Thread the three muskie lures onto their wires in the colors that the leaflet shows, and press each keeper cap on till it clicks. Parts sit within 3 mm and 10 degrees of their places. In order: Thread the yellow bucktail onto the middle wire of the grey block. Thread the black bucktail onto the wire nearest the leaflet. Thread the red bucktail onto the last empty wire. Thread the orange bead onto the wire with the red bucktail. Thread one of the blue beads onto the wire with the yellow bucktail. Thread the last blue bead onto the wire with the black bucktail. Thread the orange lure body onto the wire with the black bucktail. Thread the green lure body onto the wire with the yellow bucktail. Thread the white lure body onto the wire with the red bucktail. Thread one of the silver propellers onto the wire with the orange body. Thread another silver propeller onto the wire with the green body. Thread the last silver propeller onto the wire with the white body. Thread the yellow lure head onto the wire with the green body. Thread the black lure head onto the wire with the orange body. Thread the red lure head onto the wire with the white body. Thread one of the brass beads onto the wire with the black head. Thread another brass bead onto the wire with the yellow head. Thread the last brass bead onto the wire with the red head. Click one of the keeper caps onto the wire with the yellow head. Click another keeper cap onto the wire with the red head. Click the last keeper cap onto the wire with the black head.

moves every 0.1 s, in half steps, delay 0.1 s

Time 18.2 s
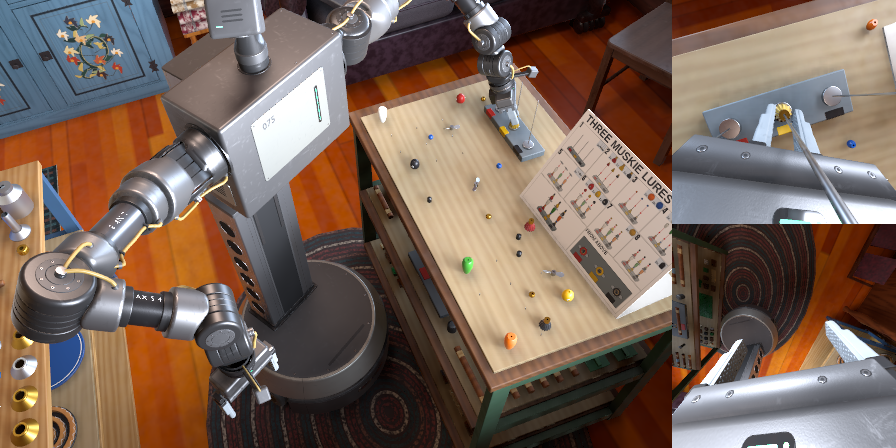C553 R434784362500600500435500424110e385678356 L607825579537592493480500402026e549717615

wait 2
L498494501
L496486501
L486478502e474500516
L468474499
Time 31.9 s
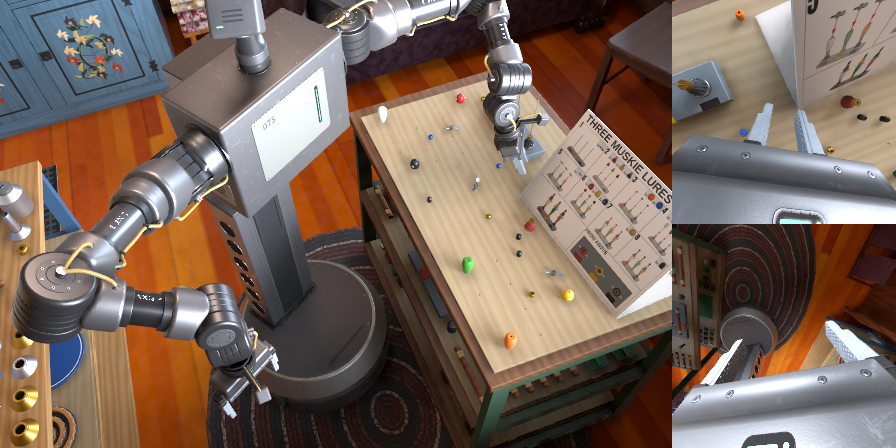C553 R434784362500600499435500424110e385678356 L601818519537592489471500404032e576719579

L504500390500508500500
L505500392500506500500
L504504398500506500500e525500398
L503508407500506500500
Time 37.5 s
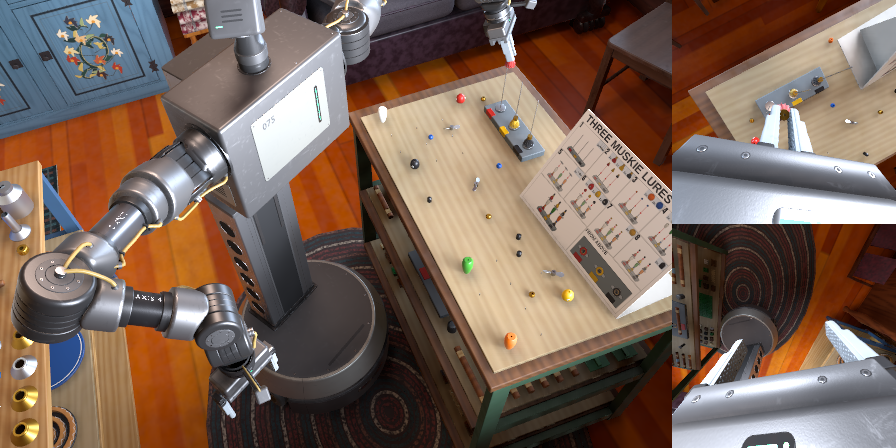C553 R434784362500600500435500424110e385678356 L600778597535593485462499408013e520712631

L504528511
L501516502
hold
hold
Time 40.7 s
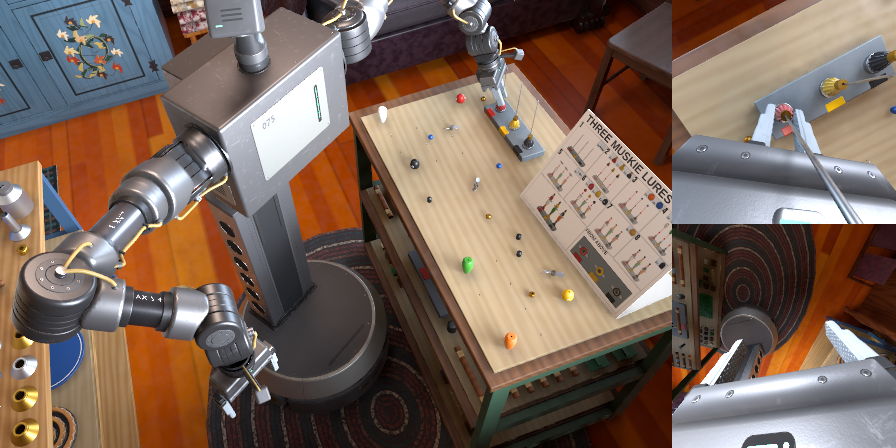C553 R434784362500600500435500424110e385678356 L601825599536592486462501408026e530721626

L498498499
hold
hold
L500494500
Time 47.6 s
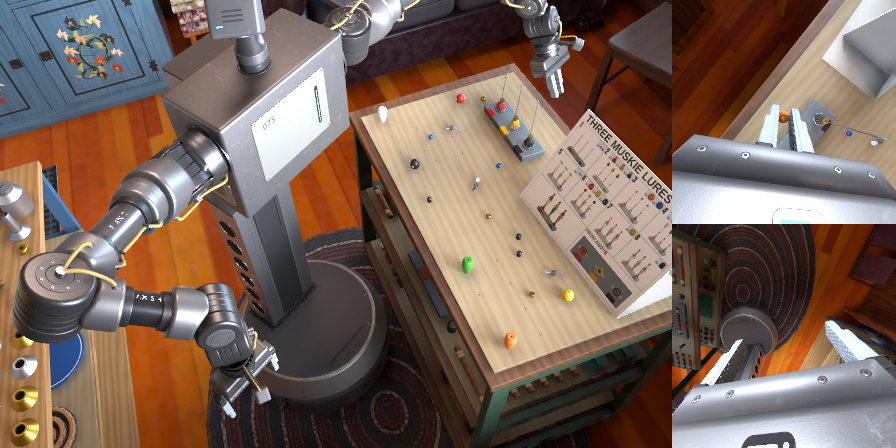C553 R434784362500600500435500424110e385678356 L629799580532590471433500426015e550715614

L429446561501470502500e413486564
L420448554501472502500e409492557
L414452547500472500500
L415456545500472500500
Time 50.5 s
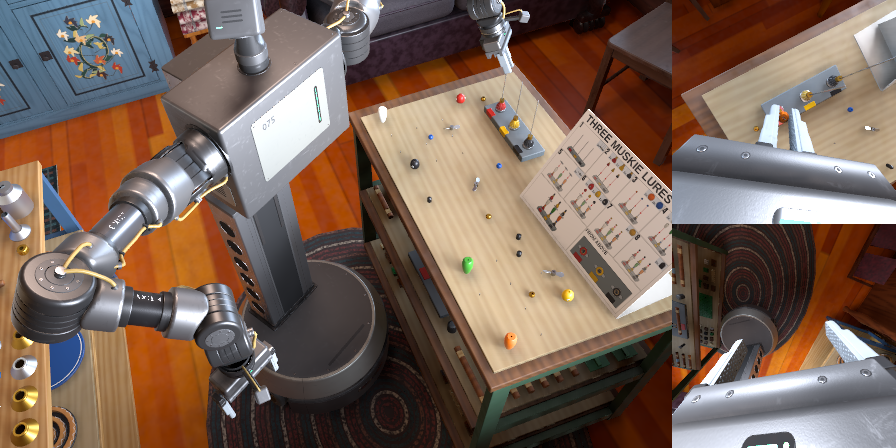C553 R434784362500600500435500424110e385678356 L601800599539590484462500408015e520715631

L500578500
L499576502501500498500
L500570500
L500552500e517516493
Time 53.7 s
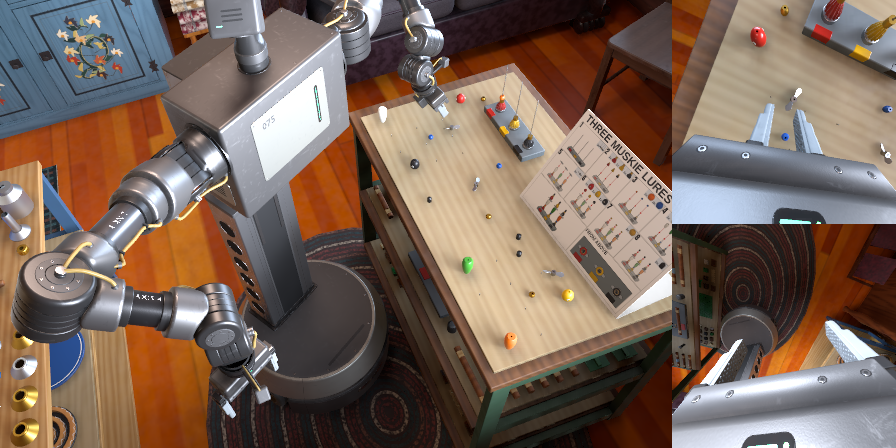C553 R434784362500600500435500424110e385678356 L551821586538590522551499414029e529720627

L481510479501484502500
L479512479501484502500
L479514479501486502500
L485520479501488502500
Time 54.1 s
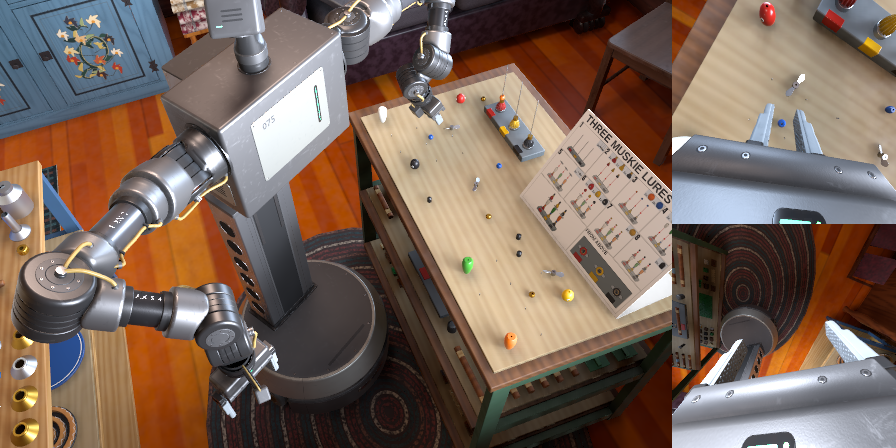C553 R434784362500600499435500424110e385678356 L547823581535590525560499420029e559722605

L492532486501490502500e565548405
L494536494e524542455
L494524502e498522492
L499510502e493508504
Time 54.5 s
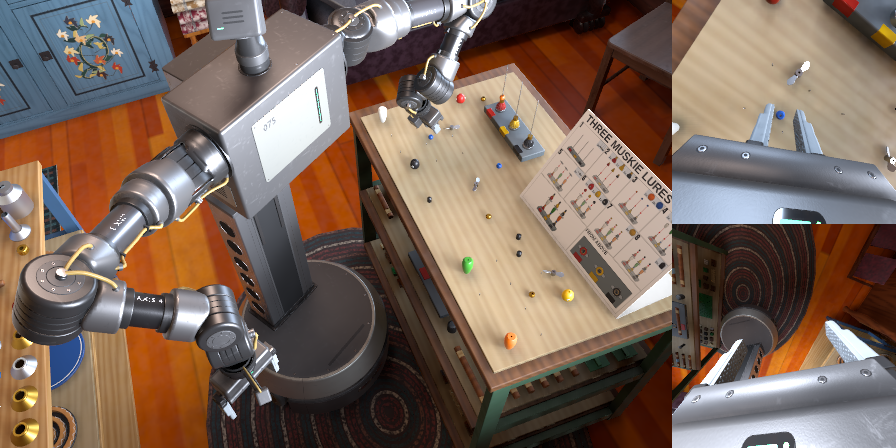C553 R434784362500600500435500424110e385678356 L546829579534590527563500423029e567730593

L500502500500500500500e497502503
hold
hold
hold
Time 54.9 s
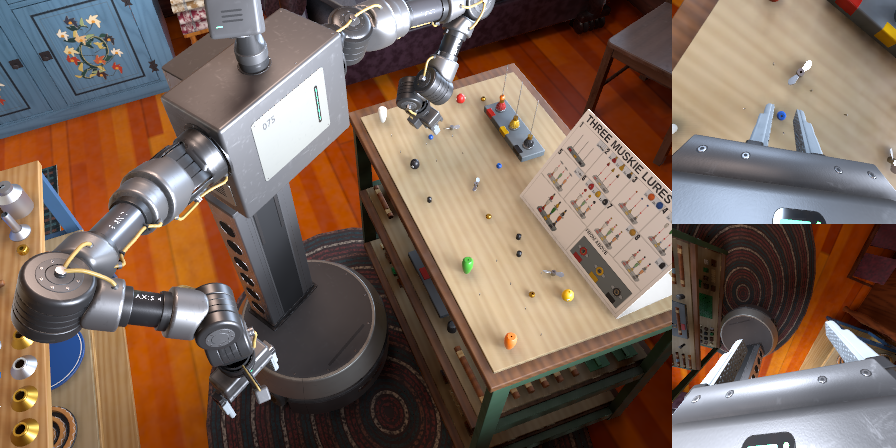C553 R434784362500600500435500424110e385678356 L546829579534590527563500423029e567730593

L498516501e490506514
L500530500e480512523
L502534499e478514525
L501528498e481512520
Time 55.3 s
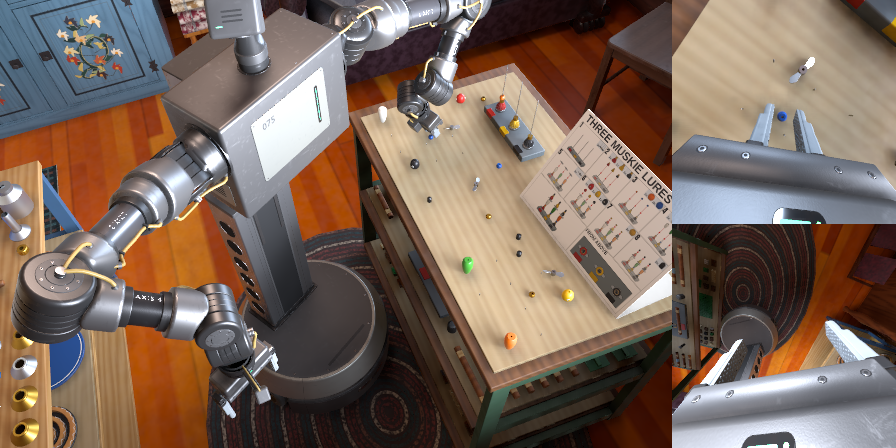C553 R434784362500600500435500424110e385678356 L546835579534590528563500423029e564732596

L501520498e486506515
L499512498e490504509
Le493502504
hold
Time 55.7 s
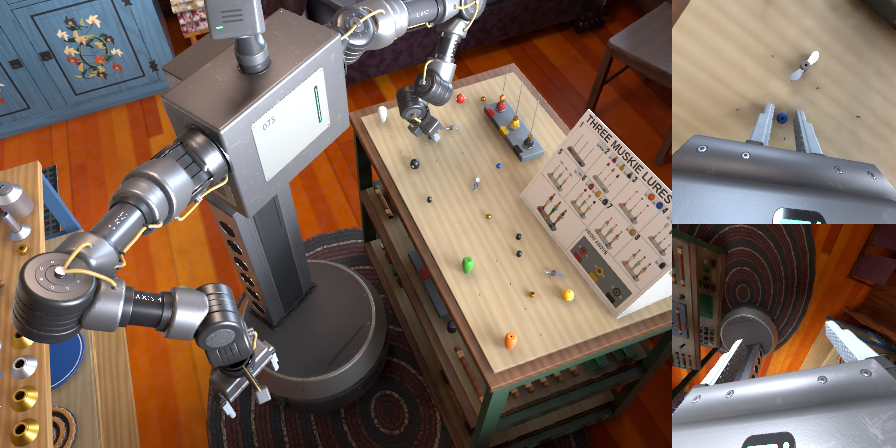C553 R434784362500600500435500424110e385678356 L546837579534590528563500423029e562734598

hold
L500500500500498500484
hold
L500500500500500500500
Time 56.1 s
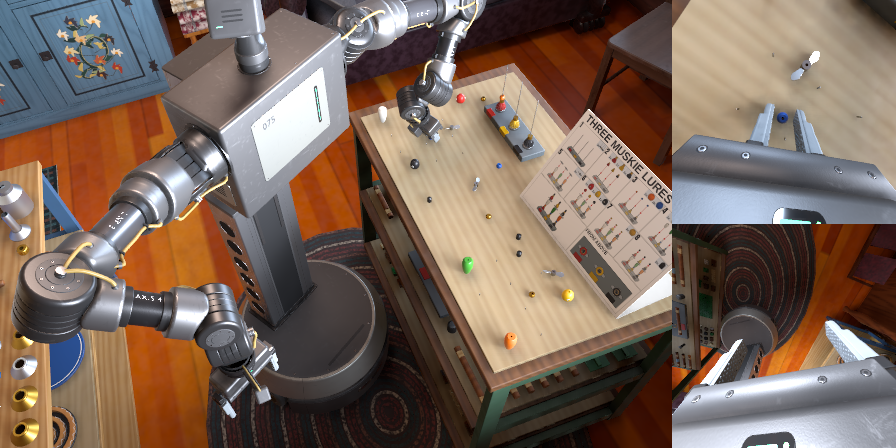C553 R434784362500600500435500424110e385678356 L546837579533590528564500423016e562734598

L500500500
hold
hold
L500494500
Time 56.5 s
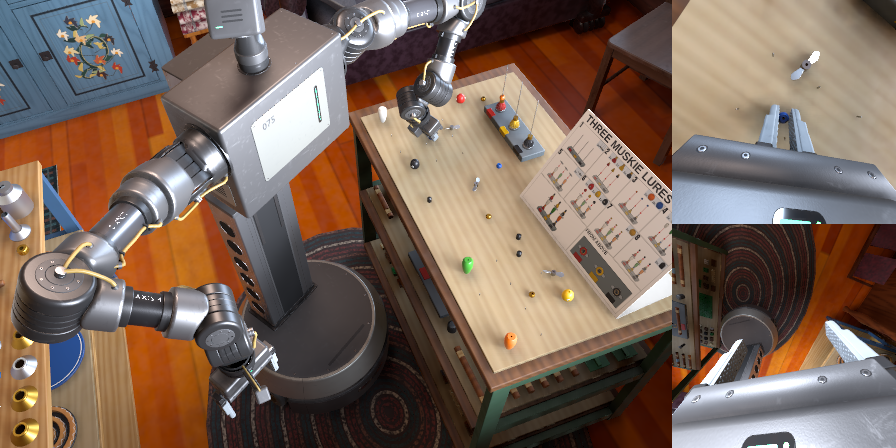C553 R434784362500600500435500424110e385678356 L546837579533590528564500423015e562734598

L500486500
L502472499e499496504
L506460500500502500500e499488509
L528444502500510500500
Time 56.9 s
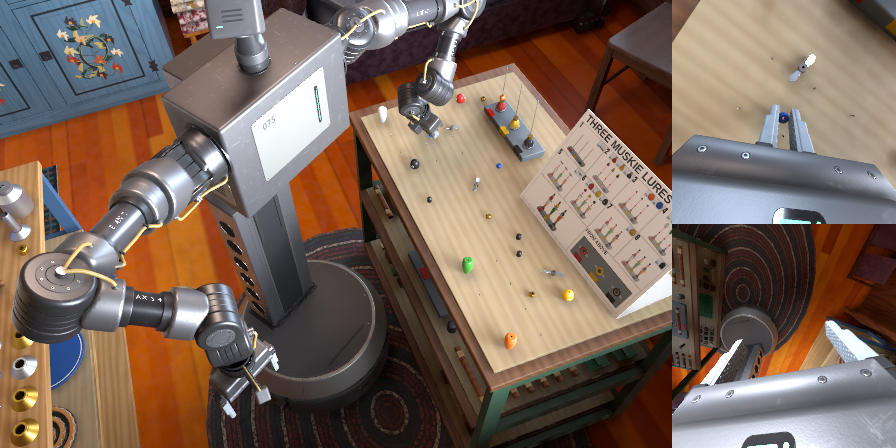C553 R434784362500600500435500424110e385678356 L547831579534590527562500422015e562733599

L553430503500518500500
L572426503500524500500
L582432500500528500500
L588434500499528498500
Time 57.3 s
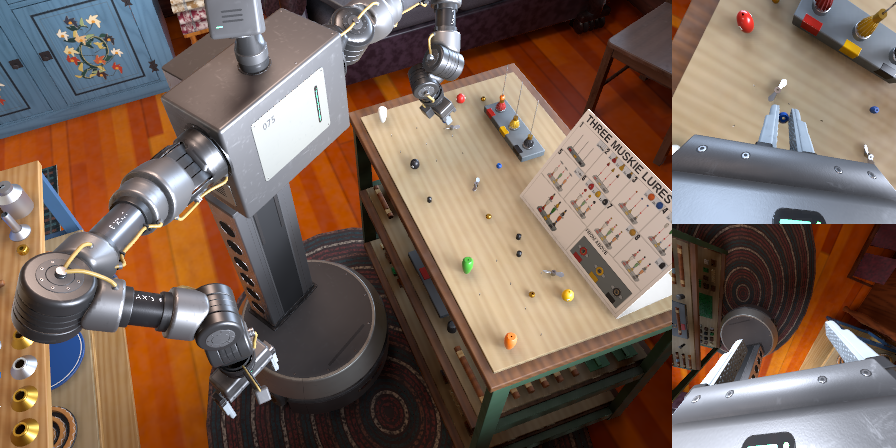C553 R434784362500600500435500424110e385678356 L560818579537590522550500414015e550717614

L590432500499530498500
L586434501500530500500
L588432500500530500500
L588432500499530498500e459490523
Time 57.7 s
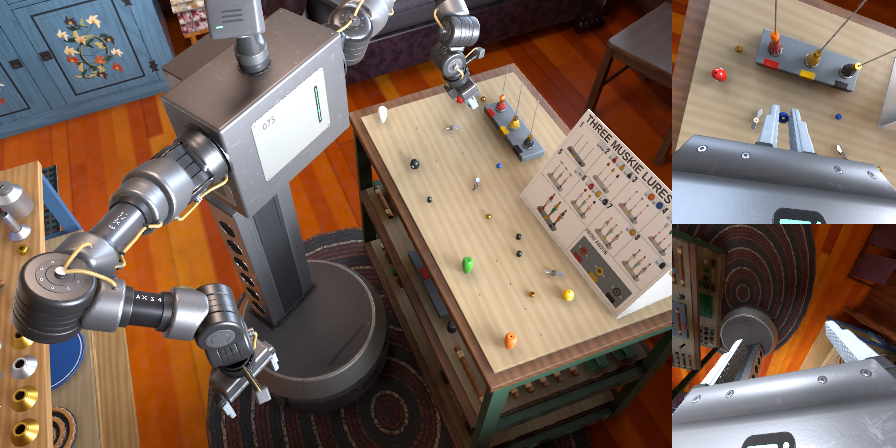C553 R434784362500600500435500424110e385678356 L578804579541590513531500405015e538710622

L588434500499530498500e472502517
L586434501500530500500
L584436501500530500500
L584438500501528498500
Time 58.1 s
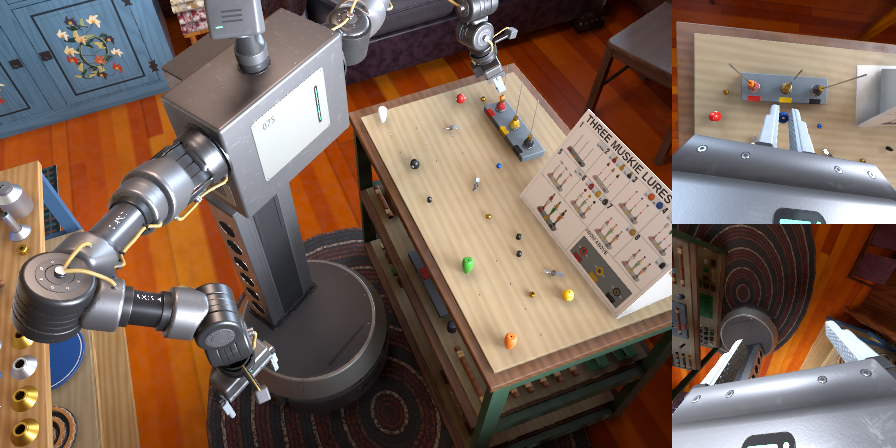C553 R434784362500600500435500424110e385678356 L596790579543590504509500400015e534710625

L577450499501526498500
L552482499500518500500
L525516501500508500500
L509524501
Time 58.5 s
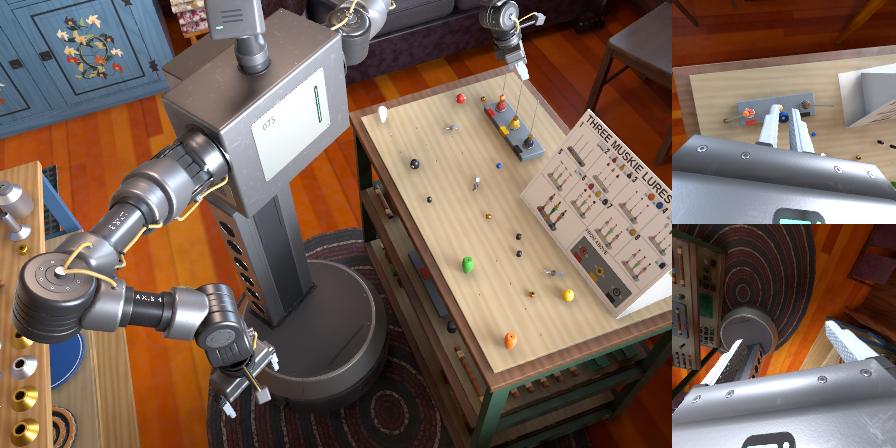C553 R434784362500600500435500424110e385678356 L608785579543590498496500400015e537710623

L502516501
hold
hold
hold
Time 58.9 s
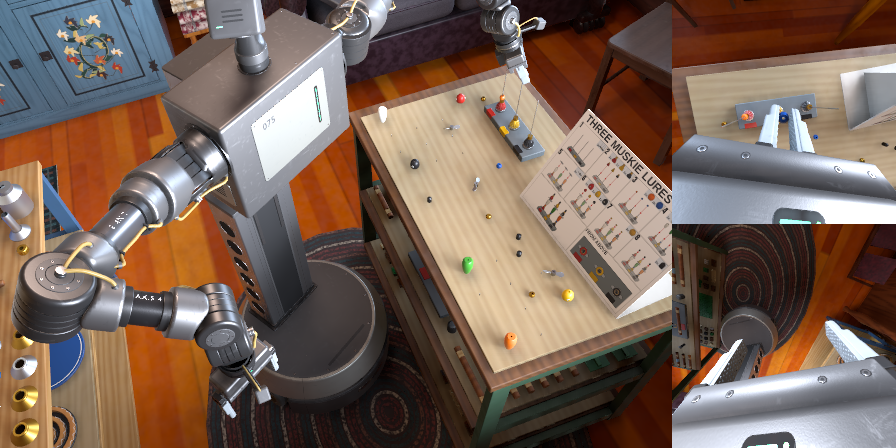C553 R434784362500600500435500424110e385678356 L608788579543590498496500400015e537710623

L498500499
L498504499
L500506500
L500508500
L500510500
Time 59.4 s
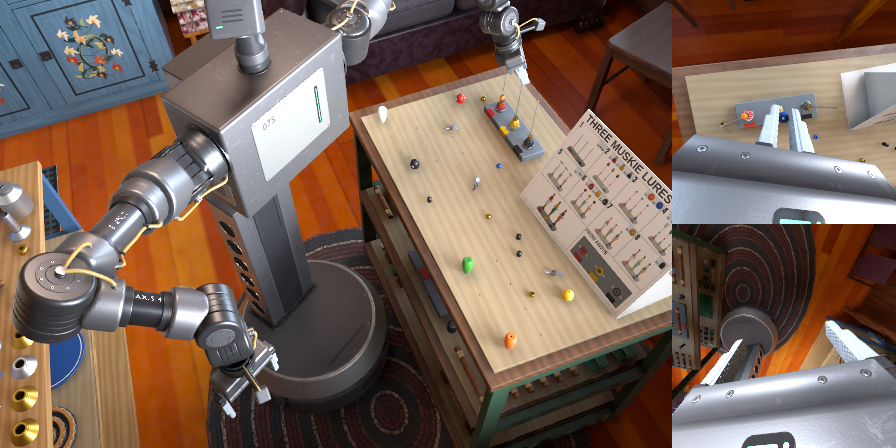C553 R434784362500600500435500424110e385678356 L608789579543590498496500400015e538710623

L500510500
hold
hold
hold
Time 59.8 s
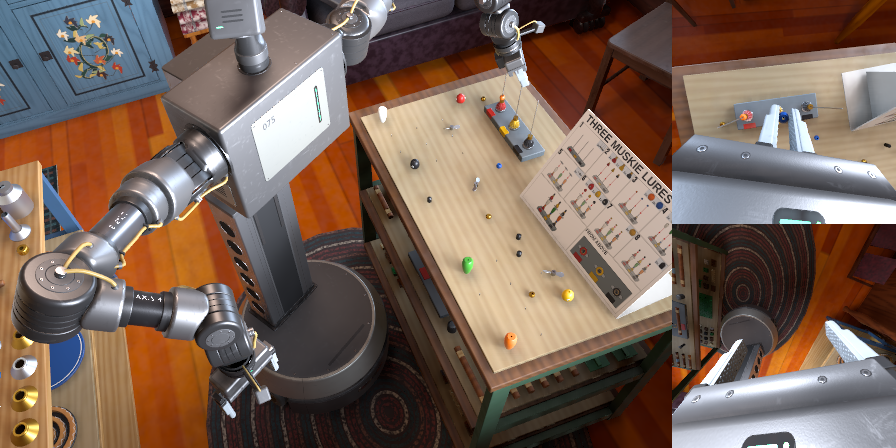C553 R434784362500600500435500424110e385678356 L608790579543590498496500400015e538710623

L498514501
L500532500
L500554500
L500570500
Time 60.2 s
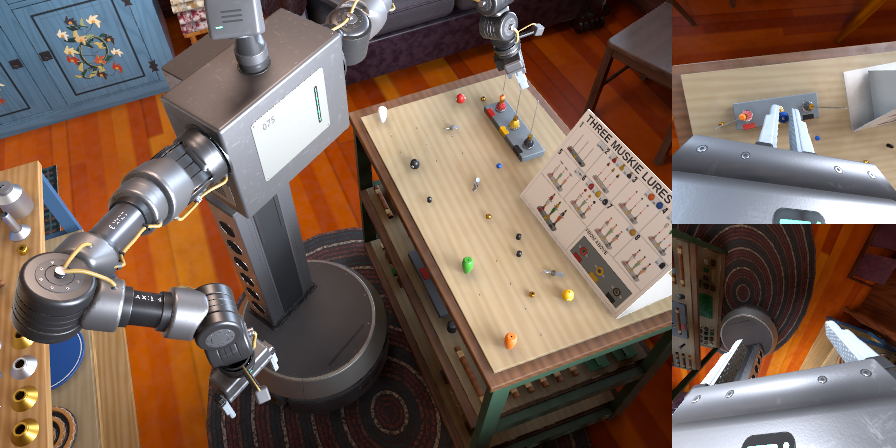C553 R434784362500600500435500424110e385678356 L608794579543590498496500400015e539711622

L500578500
L500578500
L498576501
L498570501
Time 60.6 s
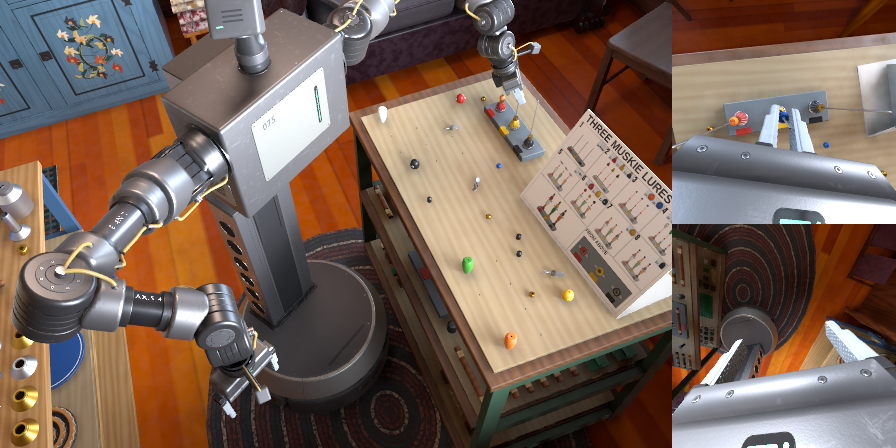C553 R434784362500600500435500424110e385678356 L608812579543590499496500400015e544713618

L500552500
L500534500
L499518498
L498510499500502500513
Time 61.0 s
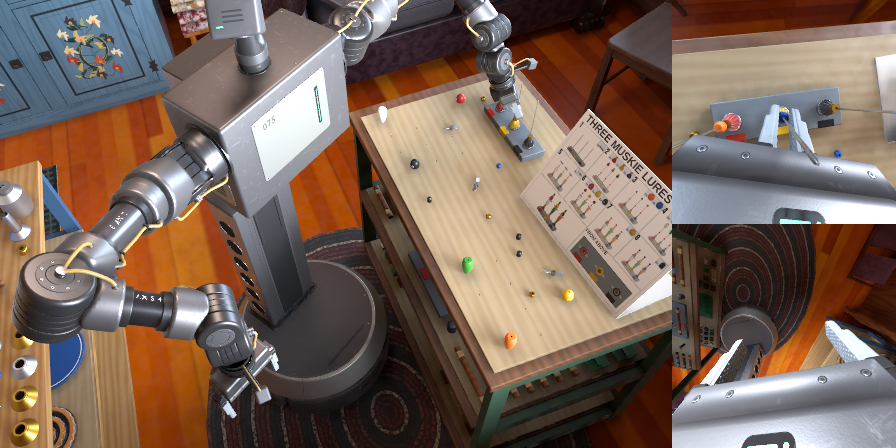C553 R434784362500600500435500424110e385678356 L608821579543590499496500400015e548715616

hold
hold
L500500500
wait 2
L500494500
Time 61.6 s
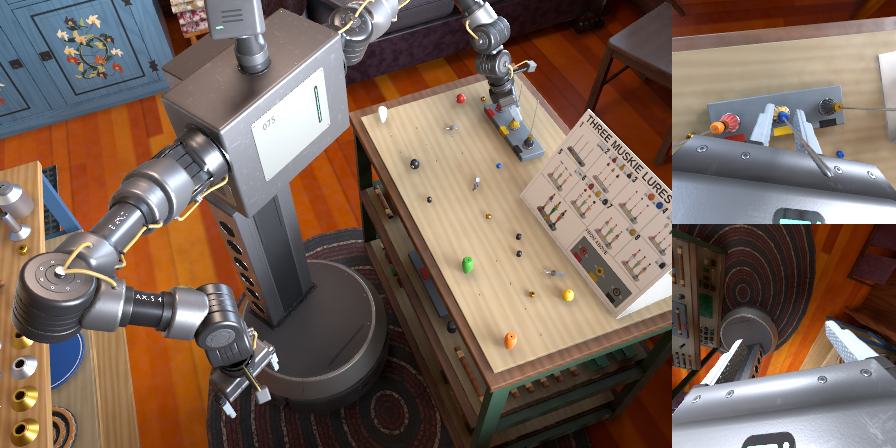C553 R434784362500600500435500424110e385678356 L608821579543590498495500400028e548715615

L498486501
L492480500
L479478498
L452480485e472492519
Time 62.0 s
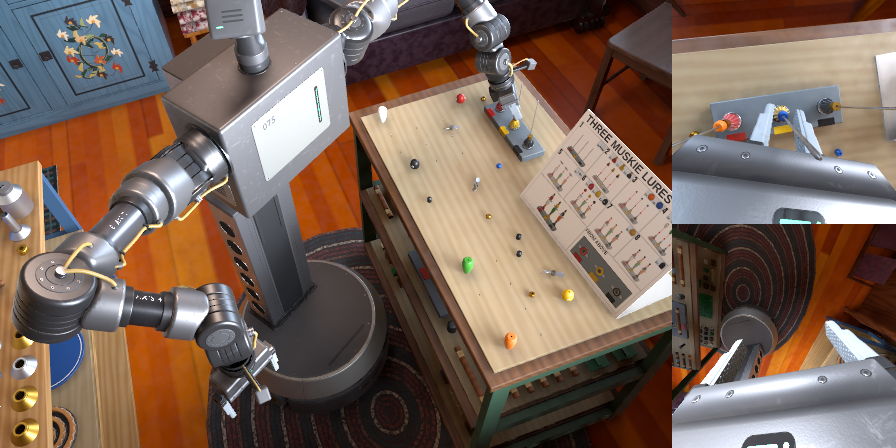C553 R434784362500600500435500424110e385678356 L607818579543590498495500400028e546714617

L429488467500504500500e476496516
L434502441500508500500e502506501
L453516416500510500500
L477524398500512500500
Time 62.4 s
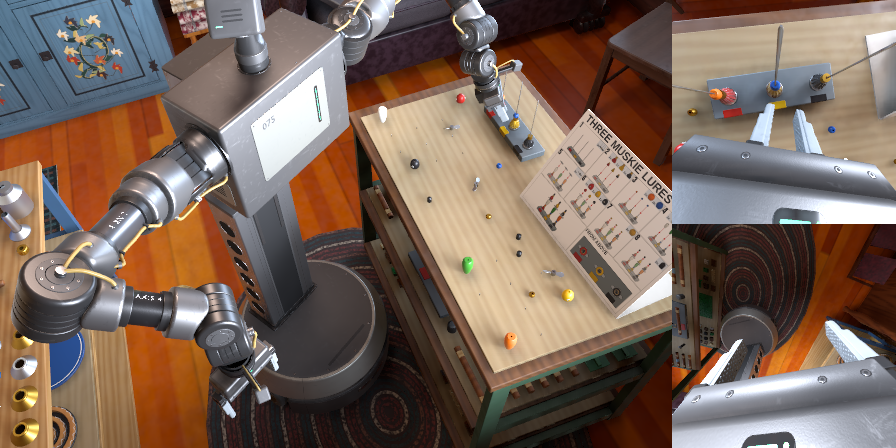C553 R434784362500600499435500424110e385678356 L594817570544590497492500400028e546715617

L491530396501512502500
L497532401501512502500
L497532415500510500500
L498532444
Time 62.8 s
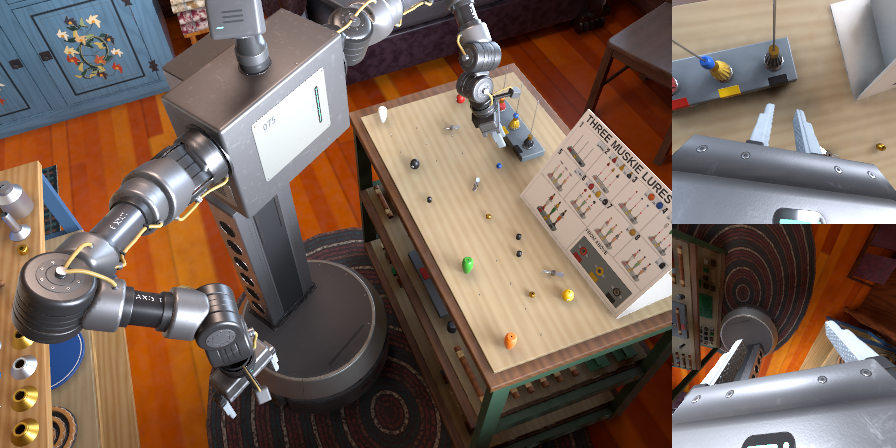C553 R434784362500600500435500424110e385678356 L592823549542590493483500401028e559722604

L499532475
L499526496500502500500
L498514501
L499504502
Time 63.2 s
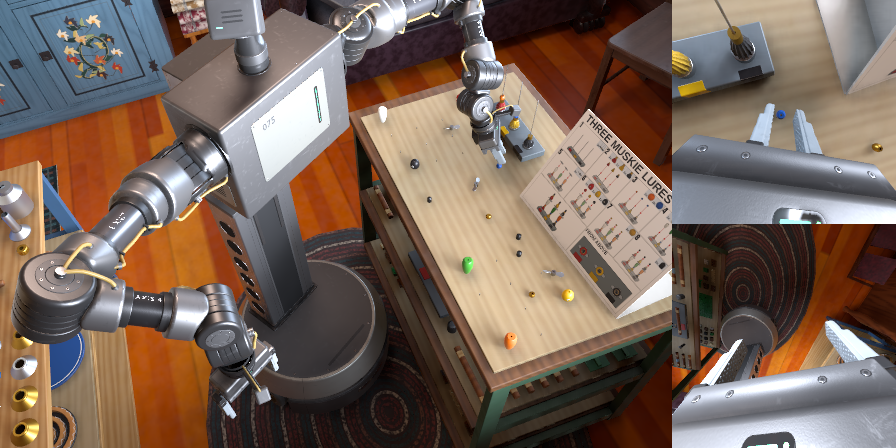C553 R434784362500600500435500424110e385678356 L592829544543590492481501402028e562725601

L500500500
L500500500
hold
L500502500
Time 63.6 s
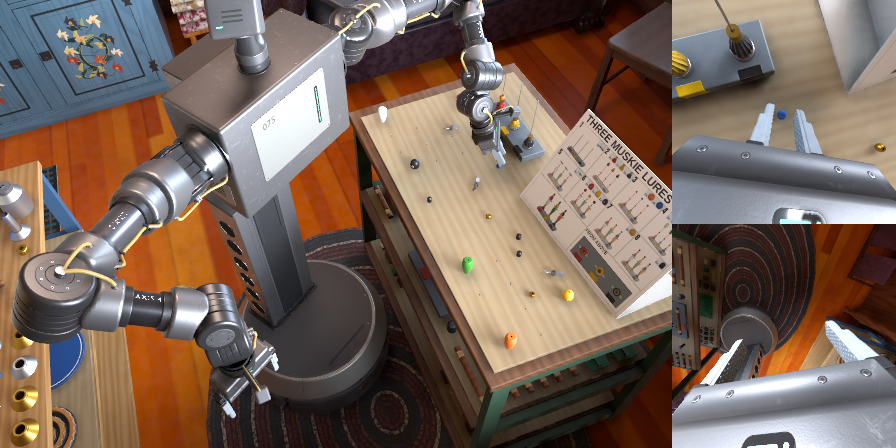C553 R434784362500600500435500424110e385678356 L592829544543590492481500402028e562725601

L500516500
L500528500
L500534500
L500530500
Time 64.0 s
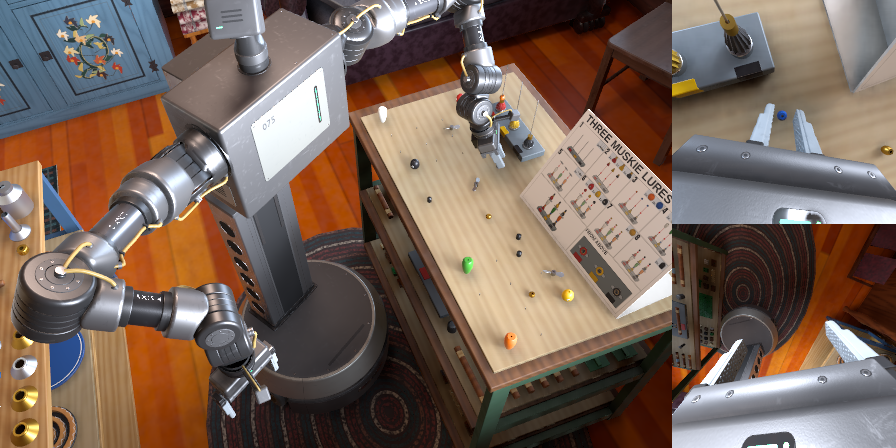C553 R434784362500600500435500424110e385678356 L592834544543590492481500402028e563727599

L500522500
L498512501
hold
hold
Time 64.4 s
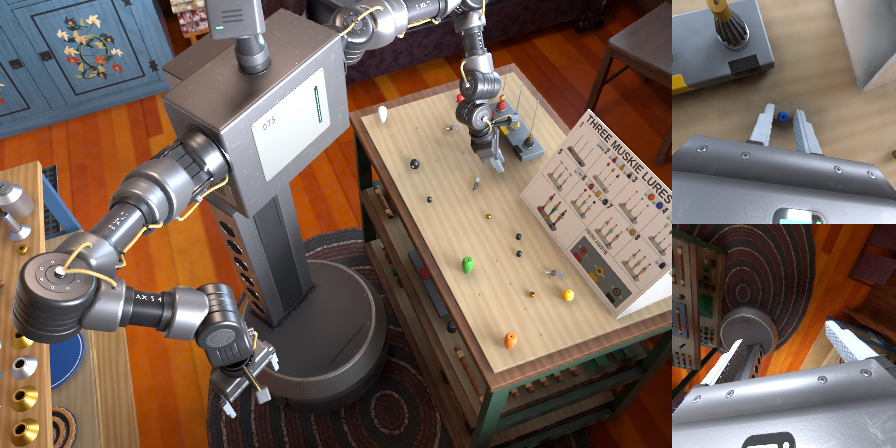C553 R434784362500600500435500424110e385678356 L591837544543590492481500402028e564729597

L500500500
L500500500498500501484
hold
hold
hold
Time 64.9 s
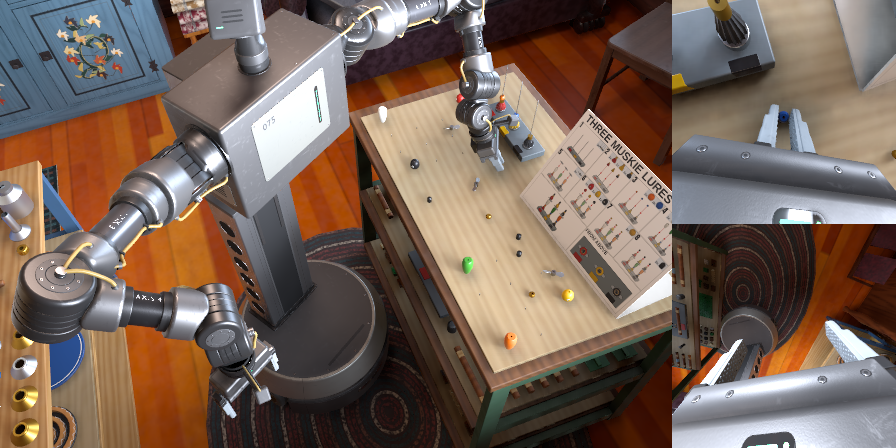C553 R434784362500600500435500424110e385678356 L591837544542590491481499402015e564729598

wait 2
L500494500
L500484500
L502470499
L502454501
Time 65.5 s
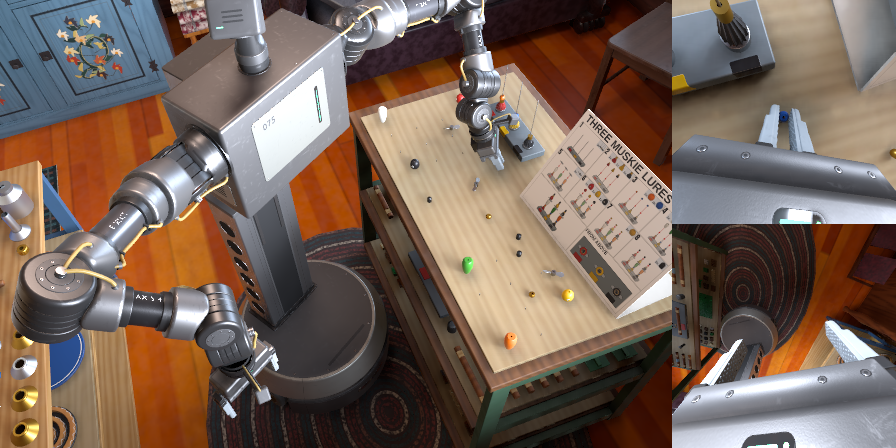C553 R434784362500600500435500424110e385678356 L591835544542590491481499402015e563727599

L511428507
L521406514
L529396520
L534396523
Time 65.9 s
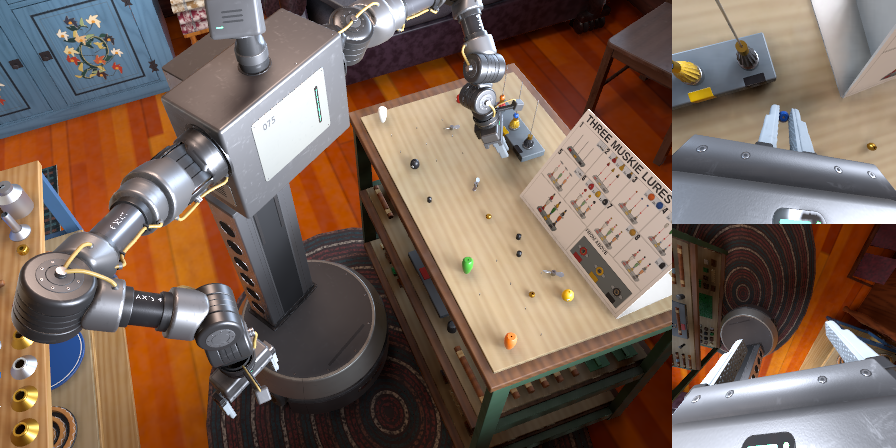C553 R434784362500600500435500424110e385678356 L595819546543590491481499402015e558720606

L537396524502502501500
L539396524
L541398523500502500500
L544402526
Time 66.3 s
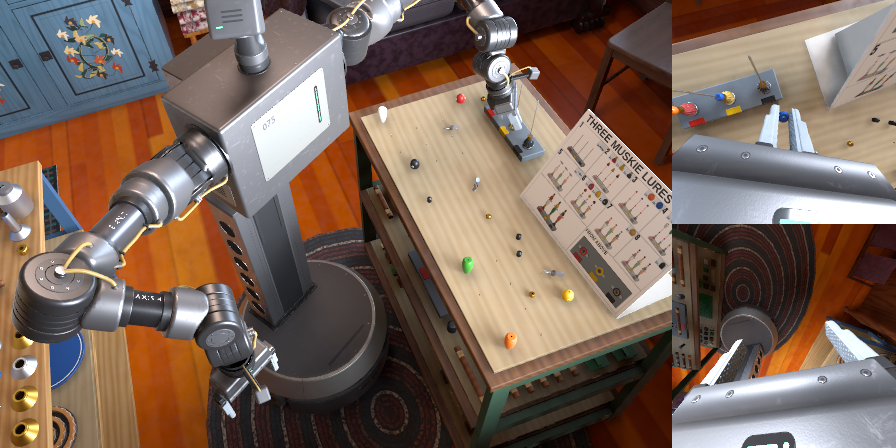C553 R434784362500600500435500424110e385678356 L603795551542590491480500402015e552715612

L550418533
L555444536500502500500
L542488527
L523522514
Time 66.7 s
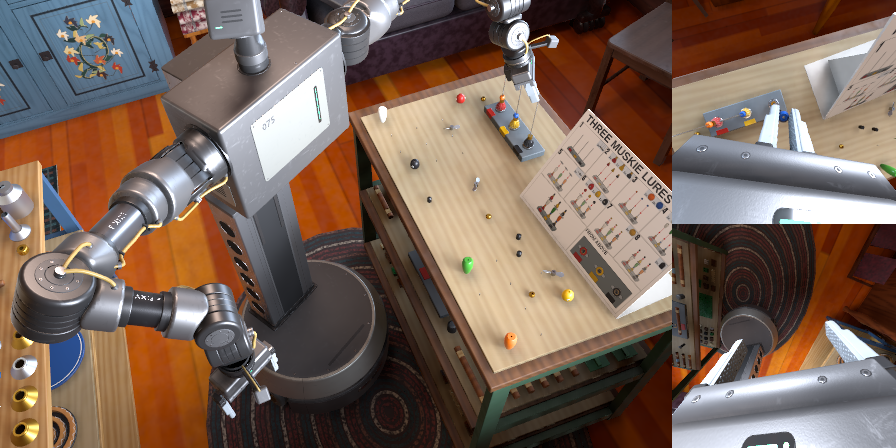C553 R434784362500600500435500424110e385678356 L612783557542590490479499402015e550713614

L507530504
L500518500
hold
hold
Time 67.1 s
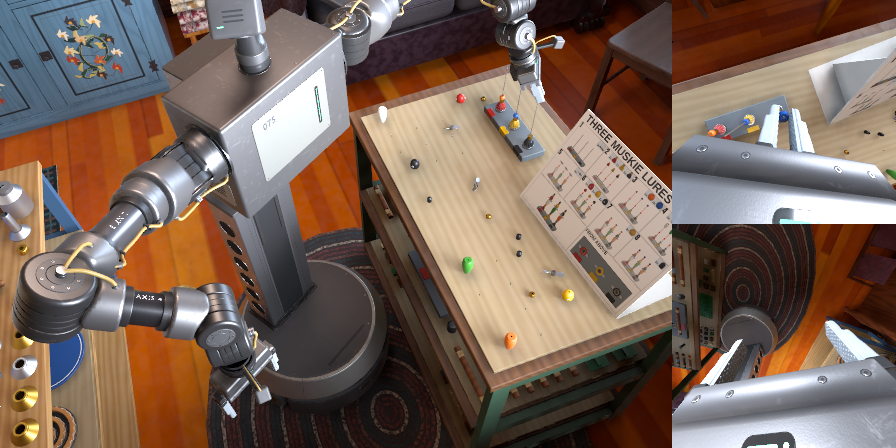C553 R434784362500600500435500424110e385678356 L614788558542590490479499402015e550713614

hold
hold
hold
L500504500
L500506500
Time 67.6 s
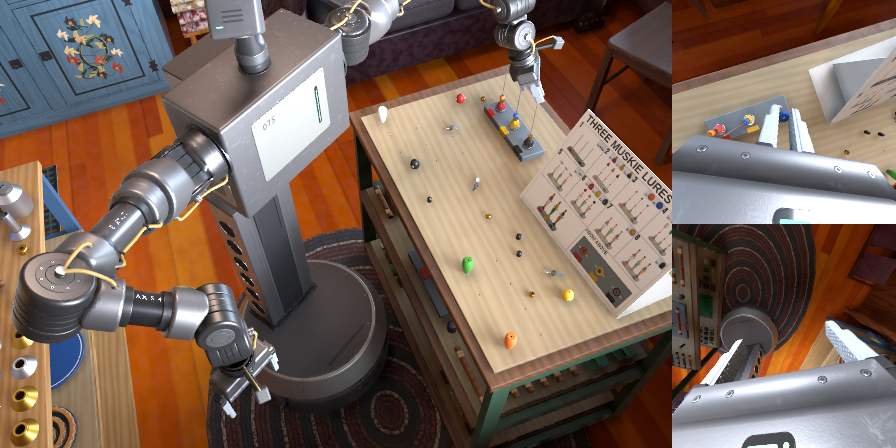C553 R434784362500600500435500424110e385678356 L614788558542590490479499402015e550713614

L500510500
L501512502
L501510502
L500504500
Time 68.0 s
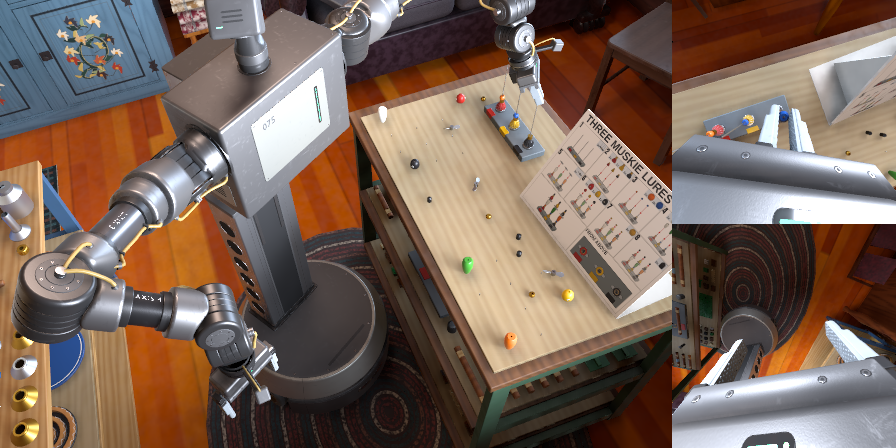C553 R434784362500600500435500424110e385678356 L614790558542590490479499402015e550714614

hold
hold
L500514500
L500530500
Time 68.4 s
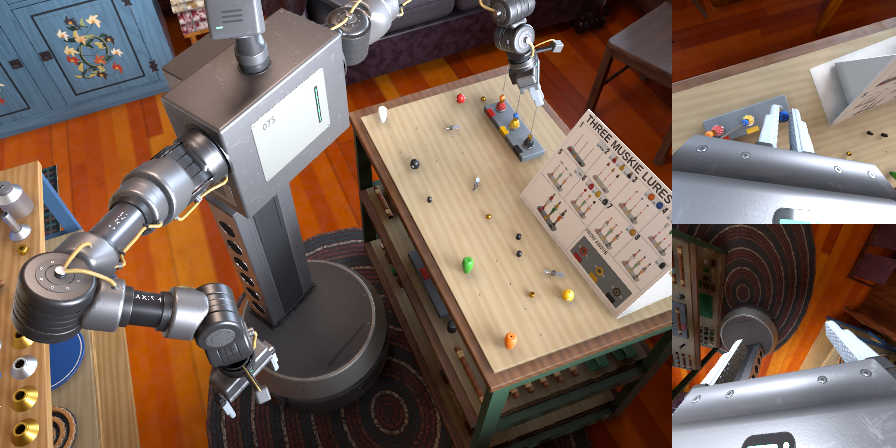C553 R434784362500600500435500424110e385678356 L614791558542590490479499402015e551714614

L500554500
L500572500
L500580500
L498578501
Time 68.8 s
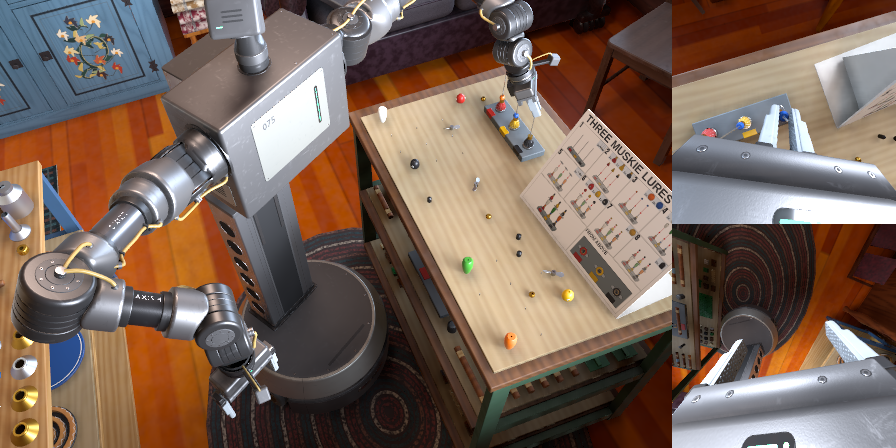C553 R434784362500600500435500424110e385678356 L614804558542590490479499402015e553716611

L498576501
L500568500
L500552500
L498534501
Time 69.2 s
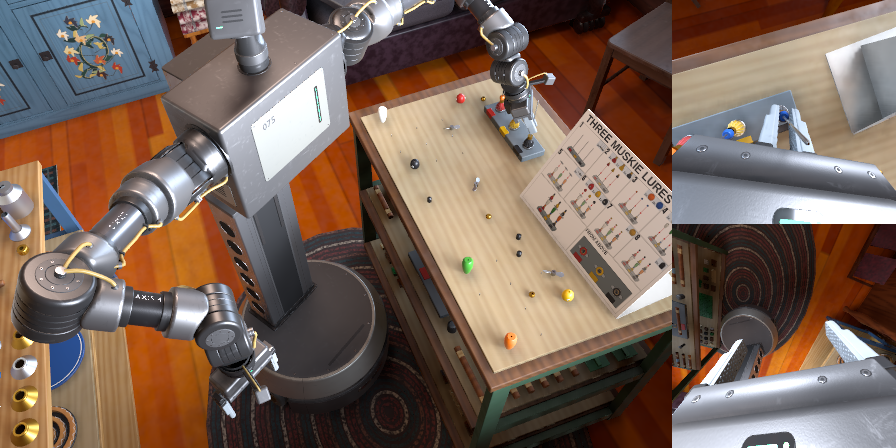C553 R434784362500600500435500424110e385678356 L614818558542590490479499402015e556719608

L498520501
L498510499500500500513
hold
L500500500
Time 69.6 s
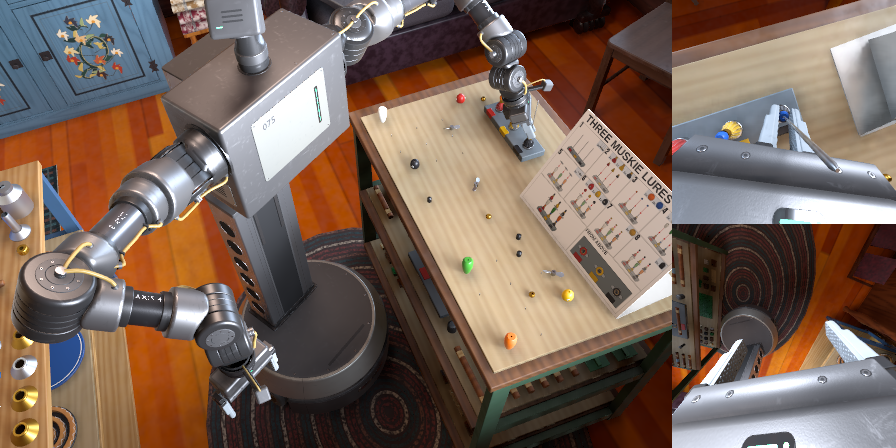C553 R434784362500600500435500424110e385678356 L614821558542590490479499402022e557720607

hold
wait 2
L500494500
L498486501
L488478502
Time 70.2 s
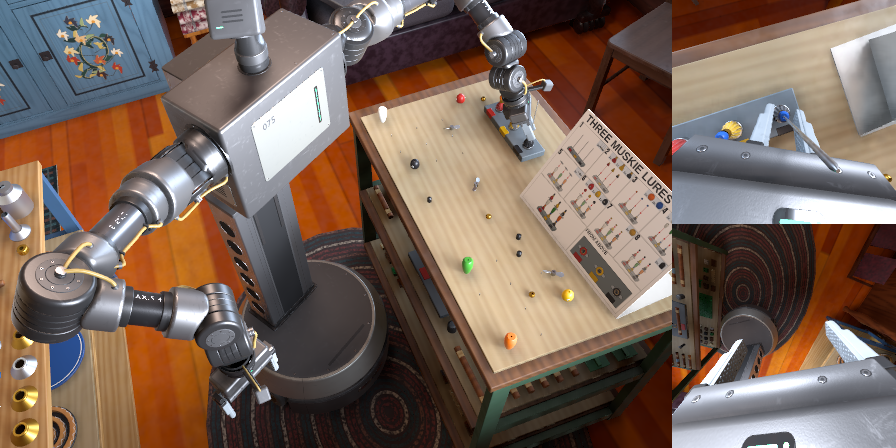C553 R434784362500600500435500424110e385678356 L614821558542590490479499402028e557720607

L471474501
L444476488500502500500
L422478470500506500516
L430486436499510498500
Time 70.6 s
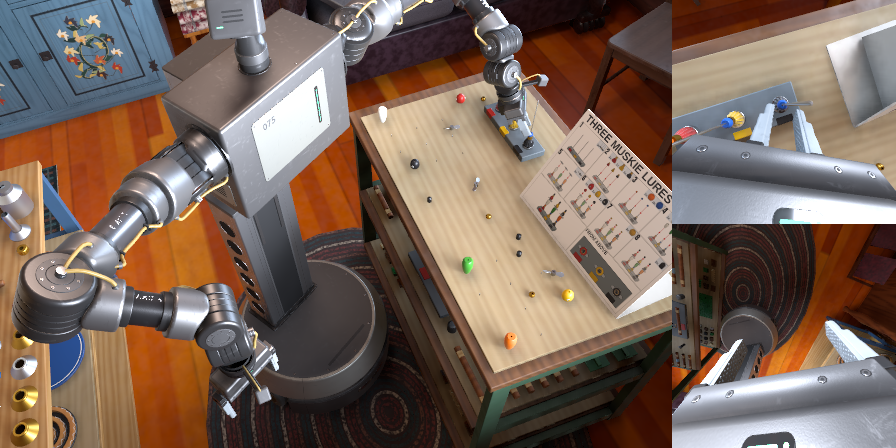C553 R434784362500600500435500424110e385678356 L606816557542590490478499403028e553717611

L453492408499512498500
L474498389500512500500
L483500384498512501500
L484502388498514499500e558526422
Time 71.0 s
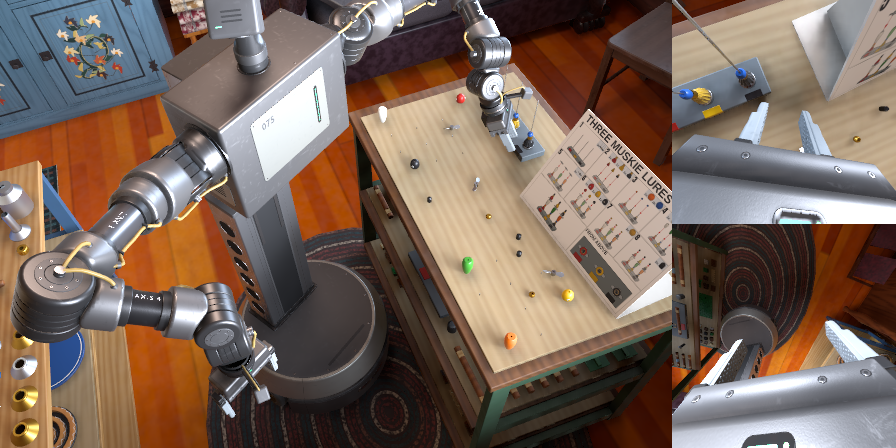C553 R434784362500600500435500424110e385678356 L596814538542590486470499405044e562722602

L483500388499514498500
L484496386499514498500
L482498386499512498500
L484498386499512498500
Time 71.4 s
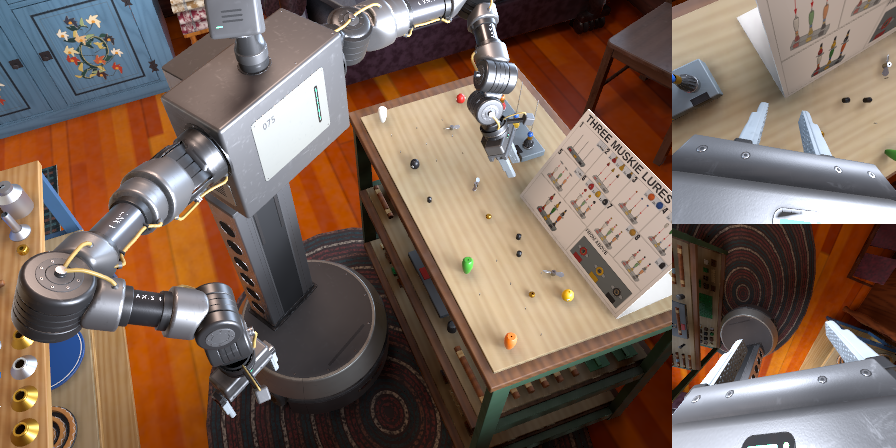C553 R434784362500600499435500424110e385678356 L592814514541589481460499408044e573727582

L484500388499514498500
L483500388499514498500
L480498387499514498500e529512389
L482498386499514498500e522506389
